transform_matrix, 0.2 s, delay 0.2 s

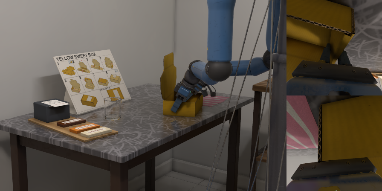R 518 -122 780, 59 29 -75, -48 87 -4, 14. L 411 70 786, 46 13 -88, -48 87 -12, 27. Base. Camera -893 1571 1271, 70 -69 -21, -70 -71 1
right matrix: -0.643 -0.483 0.594 0.518 -0.388 0.875 0.291 -0.122 -0.660 -0.043 -0.750 0.780; gripper: 0.014
left matrix: -0.751 -0.477 0.457 0.411 -0.474 0.871 0.130 0.070 -0.460 -0.119 -0.880 0.786; gripper: 0.027
base: 0.000 0.000 0.000

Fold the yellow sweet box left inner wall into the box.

right matrix: -0.608 -0.502 0.615 0.515 -0.387 0.864 0.323 -0.118 -0.693 -0.042 -0.720 0.769; gripper: 0.010
left matrix: -0.758 -0.488 0.432 0.408 -0.402 0.872 0.279 0.078 -0.513 0.038 -0.858 0.780; gripper: 0.000
